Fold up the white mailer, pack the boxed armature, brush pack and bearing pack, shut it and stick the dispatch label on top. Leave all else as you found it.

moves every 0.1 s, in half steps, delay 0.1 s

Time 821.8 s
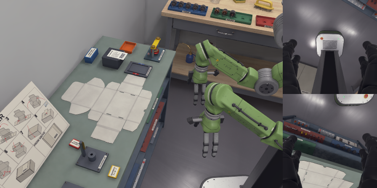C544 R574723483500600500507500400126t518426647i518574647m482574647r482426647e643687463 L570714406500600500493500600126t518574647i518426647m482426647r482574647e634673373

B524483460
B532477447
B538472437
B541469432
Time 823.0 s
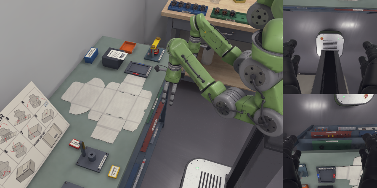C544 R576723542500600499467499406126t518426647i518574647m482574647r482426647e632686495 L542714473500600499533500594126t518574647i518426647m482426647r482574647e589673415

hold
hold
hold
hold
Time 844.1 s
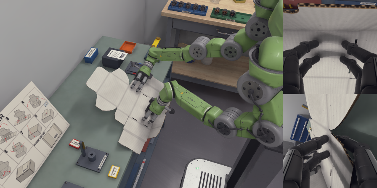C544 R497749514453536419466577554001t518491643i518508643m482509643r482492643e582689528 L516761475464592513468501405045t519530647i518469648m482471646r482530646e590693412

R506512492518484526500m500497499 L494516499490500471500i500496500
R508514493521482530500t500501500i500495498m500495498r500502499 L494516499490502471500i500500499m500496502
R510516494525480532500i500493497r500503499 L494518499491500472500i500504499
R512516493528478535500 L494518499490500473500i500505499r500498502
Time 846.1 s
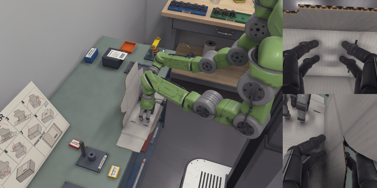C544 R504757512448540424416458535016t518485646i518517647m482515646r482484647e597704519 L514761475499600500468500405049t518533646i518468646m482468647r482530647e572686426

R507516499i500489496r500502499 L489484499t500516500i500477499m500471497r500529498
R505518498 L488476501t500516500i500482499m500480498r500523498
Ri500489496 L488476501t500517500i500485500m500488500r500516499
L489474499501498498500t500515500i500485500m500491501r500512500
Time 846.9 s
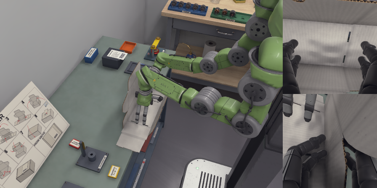C544 R504757512448541425416459536014t518485646i518515647m482515646r482486646e597704519 L511752474503600502473503404126t518573646i518426646m482425646r482575646e569681426

L486456451511468477500t500519487i500481488m500482488r500518488
Rr500499500e500500500 L484466446512466475500t500513490e478486472
L483480448511466472500e473496472
L480492449511464472500e469498472
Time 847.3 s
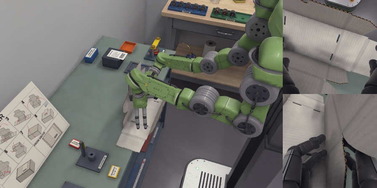C544 R504757512448541425416459536014t518485646i518515647m482515646r482486647e597704519 L508743463520597515501515401126t518596632i518405633m482405633r482595633e563676419

Re500500500 L479500446511464472500e470504470
Re505508498 L478502443513462473500e472510467
Rr500498500e500504500 L478502443513462473500e471512464
Re499500502 L481502447513464473500e470512466
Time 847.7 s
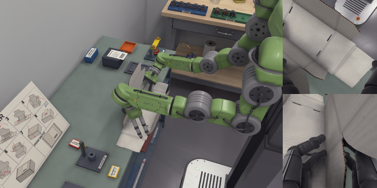C544 R504757512447541426416459536014t518485646i518515647m482515646r482486647e597704519 L504742451533589531532521408126t518597631i518403632m482404633r482597632e557678412

Ri500489496 L481502451512464475500e472504467
Ri500488496e499500502 L483502461510464474500m500498498e477506469
L489502473510466474500m500497498e482510472
Ri500488496e500504500 L495504482511466477500m500496497e491514476
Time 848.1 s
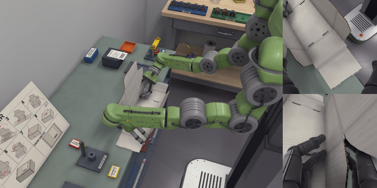C544 R504757512447541426416459537015t518485646i518516647m482515646r482485646e597704519 L501742443538580547556520420126t518597631i518403632m482405634r482597632e552679407

Re499500502 L498508490510468478500m500499499e499512479
Rr500499501e505508498 L499514497509470480500i500499499e497514483
Re502504501 L498520499509472482500e500522487
Re500500500 L500524500509474482500e502526487
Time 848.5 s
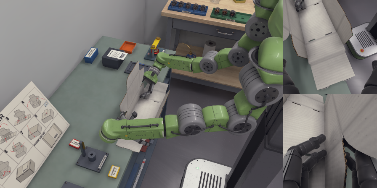C544 R504757512447541426416459536013t518485646i518514647m482515646r482485647e597704519 L500744440537567564578514440126t518597631i518404633m482404632r482597632e551683401

Re505508498 L500528500508476484500
L497530501507478486500
Ri500491496 L499532502507480486500
L499530502507480486500
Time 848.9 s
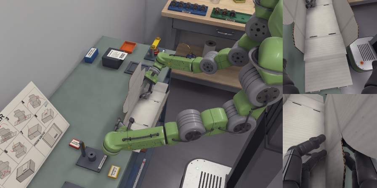C544 R504757512447541425416459536012t518485646i518514646m482515646r482486647e597704519 L499750440533559574589506455126t518597631i518403632m482404632r482597632e550687399

L500530500506480487500
Re499500502 L500522500504486491500e505520494
Ri500492497r500498500 L499510502
L499502502500498500500
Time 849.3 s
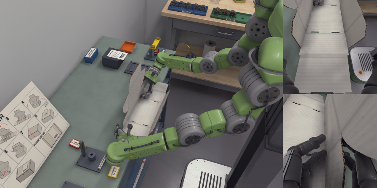C544 R504757512448541425416459536012t518485646i518514646m482515646r482486647e597704519 L499755440529553580594500466126t518597631i518403632m482404632r482597632e551691397

L501500503
Ri500493497
L505500513
Rr500497501 L511502534
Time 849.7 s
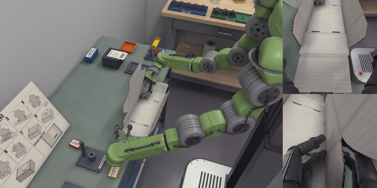C544 R504757512448541425416459536012t518485646i518514646m482515646r482486646e597704519 L499755440529553580594500466126t518597631i518403632m482404632r482597632e551691398

Ri500493498 L516504550
L519504553
R507518499i500494498 L514504540t500494505i500506503m500506503r500495502
L507504519497500501500
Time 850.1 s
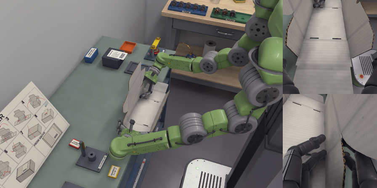C544 R504757512448541425416459536013t518485646i518514646m482515646r482485647e597704519 L502756449529553580594500466126t518597631i518403632m482404632r482597632e555692401

L499500506t500494505i500505504m500505504r500495503
L499500502497500501500t500494504i500506504m500505504r500495504
Ri500494498 L499500502496500500500t500494504i500505504r500495504
L499500502496500500500t500495504i500502501m500506505r500495504
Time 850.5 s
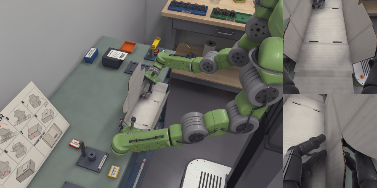C544 R504757512448541425416459536013t518485646i518514646m482515646r482486647e597704519 L503756451528555578594500466126t518588638i518410637m482411637r482590636e556693402

L498500504496500503500t500501500m500506504r500494504
Rr500496501 L500502504496500503500t500502498m500506504r500494504
L500500504496500500500m500508504r500490506
L499500502496500500500m500504502r500495503
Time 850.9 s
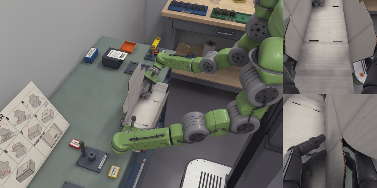C544 R504757512448541425416459536013t518485646i518514647m482515646r482486647e597704519 L503757451528557577594500466126t518588638i518411637m482416641r482584641e557693403

Lm500501500r500492505
Ri500495498 L501502503497500501500m500499499r500496503
L500500504495500502500r500491502
L500500504495500502500m500499500
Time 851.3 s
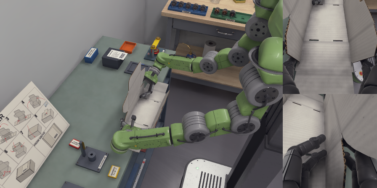C544 R504757512448541425416459536013t518485646i518515647m482515646r482486647e597704519 L503757451527560575594500466126t518588637i518411637m482418642r482575646e558693403

Lm500499500r500490500
Rr500495501 L499500502497500501500t500495503i500508504m500509504r500492503
L498500504495500502500t500482508i500528511m500530509r500472506
Lt500470510i500547511m500550508r500452502
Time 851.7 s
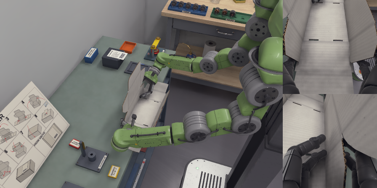C544 R504757512448541425416459536014t518485646i518515647m482515646r482486647e597704519 L502757451527562574594500466126t518585639i518416639m482421644r482565648e559693404

Rr500495502 L500500504497500501500t500471508i500545508m500548505r500452499
L500502504496500500500t500479504i500536502m500536499r500463495
L500502504495500502500t500488502i500536497m500525493r500482492
L500500504t500479499i500527493m500521489r500483487
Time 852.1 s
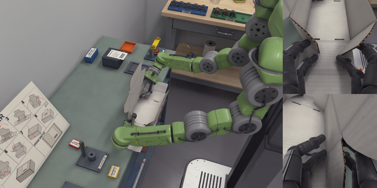C544 R504757512448541425416459536013t518485646i518514646m482515646r482486647e597704519 L502757452526565572594500466076t518554649i518461649m482474650r482514648e559693404

L502500505497500501500t500471494i500520492m500513491r500489490
Rr500494501 L501500507495500502500t501474494i500507496m500504497r500494496
Lt501486496i500500499m500497501r500502502
Ri500495499 L499500506497500501500t500503500i500488503m500486504r500517506
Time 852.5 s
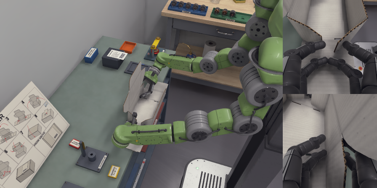C544 R504757512448541425416459536013t518485646i518515646m482515646r482486647e597704519 L503757452525567570594500466025t518526644i518485642m482489641r482503639e560693405

L499500506497500501500t500505502i500486504m500483505r500524507
L499500506495500502500t500511502i500480504m500478504r500530505
L499502506t500503502i500489503m500490502r500516503
Ri500494498 L501500507497500501500t500504501i500491502m500494501r500509501
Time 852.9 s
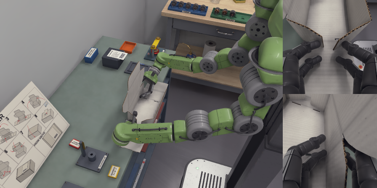C544 R504757512448541425416459536014t518485646i518516647m482515646r482486647e597704519 L502757453525569568594500466049t518534646i518469646m482469646r482529646e561693405

L503500508t500495500i500507500m500508499r500491499
Rr500493501 L504500511t500494499i500512498m500512498r500487498
Lt500493499r500489498
Lt500493499i500511498m500508499r500494499
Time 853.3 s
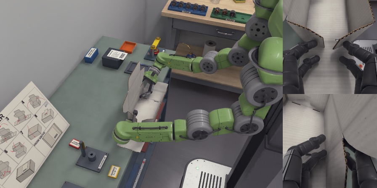C544 R504757512448541425416459536014t518485646i518515647m482515646r482486646e597704519 L503757454524569568594500466043t518531646i518472646m482475645r482523645e561693406

Lt500492498i500508498m500505499r500496499
Lt500492498i500508498m500505499r500496499
Ri500494498
Rr500493502 Lt500499501i500499501m500498501r500502501
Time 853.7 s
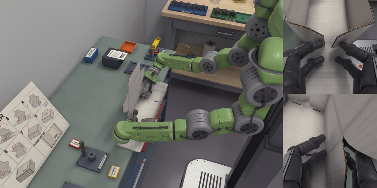C544 R504757512448541425416459536014t518485646i518515647m482515646r482486646e597704519 L503757454525569568594500466026t518523645i518481644m482482644r482518644e561693406

Lt500503501i500495501m500494501r500506501
L502500505t500504501i500493502m500493502r500507502
L505500513503500499500i500493501m500494501r500506501
L508500526505500498500t500503501m500495501r500505501
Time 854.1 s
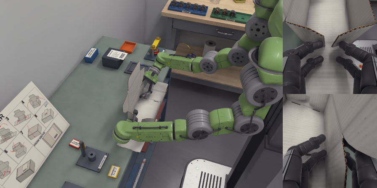C544 R504757512448541425416459536014t518485646i518515647m482515646r482485647e597704519 L503757454525569568594500466032t518526646i518478645m482477645r482523645e561693406

L512498535505500498500i500496501
L517498539i500497501m500497500
L519500540t500502500i500497501r500502500
L519502540m500498500
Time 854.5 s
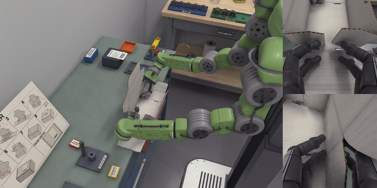C544 R504757512448541426416459536014t518485646i518515647m482515646r482485647e597704519 L506756461525567570594500466038t518528646i518473646m482473646r482527646e563694408

L517500539
L516500536
L514500531i500498500
L509500522
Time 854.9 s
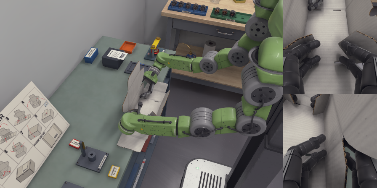C544 R504757512448541425416459536014t518485646i518515647m482515646r482485647e597704519 L509757469525567570594500466039t518528646i518473646m482472646r482528646e566694410

Ri500494497 L505500513r500501500
L504502511
hold
hold
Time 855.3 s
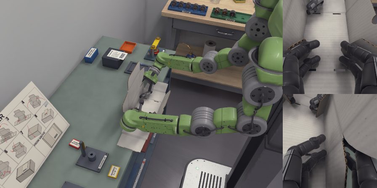C544 R504757512448541425416459536014t518485646i518515646m482515646r482485647e597704519 L510756471525567570594500466040t518528646i518472646m482472646r482529646e567694410

hold
Ri500493498
hold
L498502504
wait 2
L499490502
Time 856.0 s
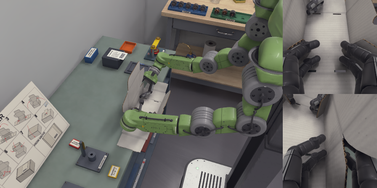C544 R504757512448541426416459536014t518485646i518515647m482515646r482485647e597704519 L510757472525567570594500466040t518528646i518472646m482472646r482529646e566695411

L499480502
L499466502
Rr500493502 L500454500
L498444499t500502501i500498501m500498501r500502501
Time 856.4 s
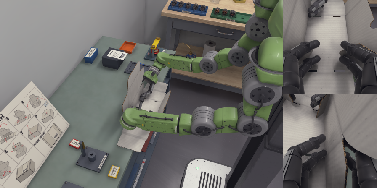C544 R504757512448541425416459536014t518485646i518515647m482515646r482485647e597704519 L510751472525567570594501466041t518529646i518472646m482472646r482529646e568692410

L499442497t500504501i500496501m500495501r500505501
L499456497t500509501i500491501m500488501r500512501
L497476496t500513500i500486500m500482500r500518500
L495486496t500516500i500483500m500482500r500523499
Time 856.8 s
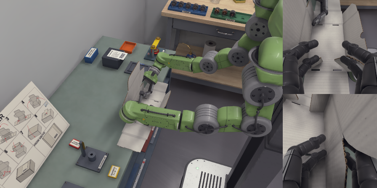C544 R504757512448541425416459536014t518485646i518515647m482515646r482485647e597704519 L510741471525567570594501466054t518535647i518466647m482464647r482536647e568689410

L496486494t500517499i500482499m500483499r500527497
Ri500493498 L497486492t500518500i500482500m500484500r500529496
L495486491t500518500i500482500m500484500r500526496
L494488488t500516500i500482500m500483500r500513500
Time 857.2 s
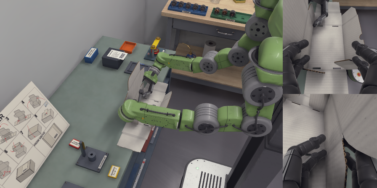C544 R504757512448541426416459536014t518485646i518515647m482515646r482485647e597704519 L509738469525567570594501466098t518558647i518444647m482442647r482568645e568688409

L493490486t500516498i500482497m500481497r500507500
L493494481t501514496i500482494m500477492r500506498
Ri500491497 L492496479501500498500t501517491i500482490m500473485r500511493
L492498470503500499500t500519488i500482489m500468479r500515490
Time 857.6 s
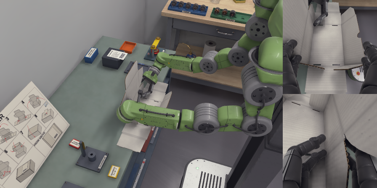C544 R504757512447541426416459536016t518485646i518517648m482515646r482485647e597704519 L508736466525567570594500466126t518576645i518424645m482426646r482580643e567687408

L490498460504500500500t500519486i500480488m500464472r500518488
Ri500488495e500502500 L492500452504500500500t500514488i500485490m500469471r500515490e494504484
Ri500487495e506510496 L492500447505500498500t500507493m500479477e493502481
Ri500486495 L492500447e491496482
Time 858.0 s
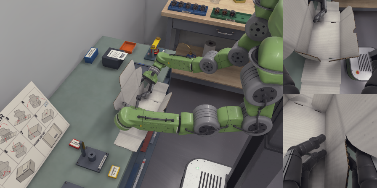C544 R504757512447541426416459537016t518485646i518518647m482515646r482485647e597704519 L507736456526564572594501466126t519600628i518400630m482388619r482600630e566687405

L492502452504500497500i500497498m500502502e488494483
L492506461506500496500i500497498m500508508e483496485
L489512468511500496500m500509509e478500485
Ri500488495e503504499 L486528473513500495500m500506505e472510484
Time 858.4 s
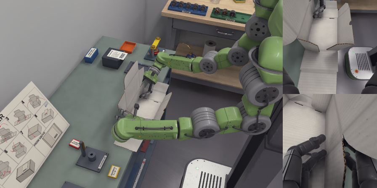C544 R504757512447541426416459536014t518485646i518515647m482515646r482485647e597704519 L505736446527560575594500466126t518601627i518398629m482394626r482602629e563686401

Ri500489496r500494501 L486544478513500495500m500501500
L486548482513500495500
L488548488513500495500t500499501i500501501m500498497r500499501
Ri500490496 L491540496514500498500i500502501
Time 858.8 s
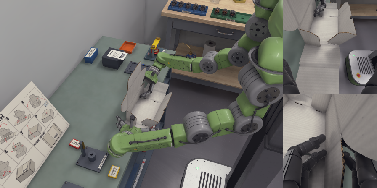C544 R504757512447541426416459536013t518485646i518514646m482515646r482485647e597704519 L502745442530550581594500465126t518601627i518397628m482402633r482602629e554689398

L494532504514500502500
L498526513513500506500
L502522519513500506500m500496496
L504520524513500506500
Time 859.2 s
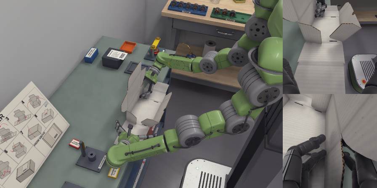C544 R504757512447541426416459536013t518485646i518514646m482515646r482485647e597704519 L501752443530541586594505465126t519600628i518400630m482403634r482602629e550692397

Ri500491497 L503518526513500506500
L505518527513500506500
L506514529511500505500
L508512530511500505500
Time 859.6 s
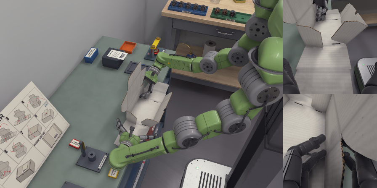C544 R504757512447541426416459536013t518485646i518514646m482515646r482485647e597704519 L501755448529534589593512465126t519600628i518400630m482403634r482601629e549694398

L506510529511500505500
Ri500492497 L504508520
L501502507
hold
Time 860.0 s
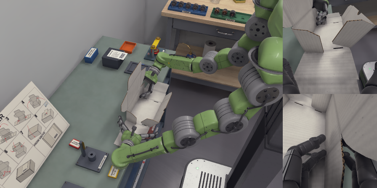C544 R504757512447541426416459536013t518485646i518514646m482515646r482485647e597704519 L502757453528529592592517466126t519600628i518400630m482403634r482601629e548696400

Rr500495501
L498500504
L495504515502504505500
Ri500492497 L495506529504506511500
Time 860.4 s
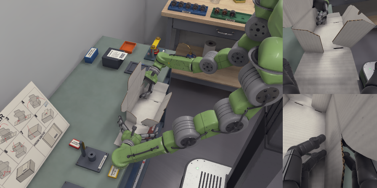C544 R504757512447541426416459536013t518485646i518514646m482515646r482485647e597704519 L502757453528529592592517466126t519600628i518400630m482403634r482601629e548696400

L502506538502504510500
L513506544502502505500t500497502i500503502m500498497r500498501
L519504544501500503500t500498501m500497497
Ri500493497 L517500539t500495504i500509507m500504502r500492506
